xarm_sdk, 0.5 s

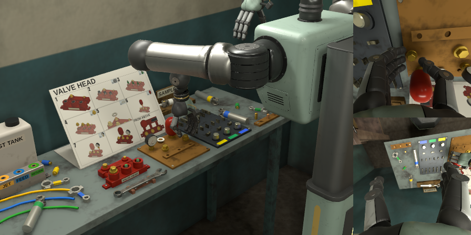R 476 -242 396, 0 0 -100, 0 100 0, 126, tips 0 -75 145, 23 74 147, 0 74 147, -23 74 147. L 527 76 40, -1 -7 -100, 10 99 -7, 27, tips 0 23 145, 23 -21 147, 0 -22 146, -23 -21 146. Base. Camera -693 1105 873, 70 -57 -43, -64 -77 -3
right.set_servo_cartesian([475.5, -241.9, 395.9, -180.0, -0.1, 180.0])
right.set_gripper_position(850)
right.move_thumb(0.0, -75.3, 145.1)
right.move_index(23.0, 73.7, 146.7)
right.move_middle(0.0, 73.7, 146.7)
right.move_ring(-23.0, 73.7, 146.7)
left.set_servo_cartesian([527.3, 75.9, 40.4, -175.9, -0.2, 174.2])
left.set_gripper_position(183)
left.move_thumb(0.0, 23.2, 144.7)
left.move_index(23.0, -21.5, 146.5)
left.move_middle(0.0, -21.7, 146.4)
left.move_ring(-23.0, -21.4, 146.3)
base.move(0.0, 0.0, 0.0)

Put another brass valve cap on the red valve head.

right.set_servo_cartesian([475.7, -242.1, 395.8, -179.9, -0.1, 180.0])
left.set_servo_cartesian([527.8, 75.5, 27.4, -176.0, 0.4, 173.7])
left.set_gripper_position(49)
left.move_thumb(0.0, 13.8, 144.7)
left.move_index(23.0, -14.9, 146.5)
left.move_middle(0.0, -12.2, 146.4)
left.move_ring(-23.0, -12.4, 146.3)
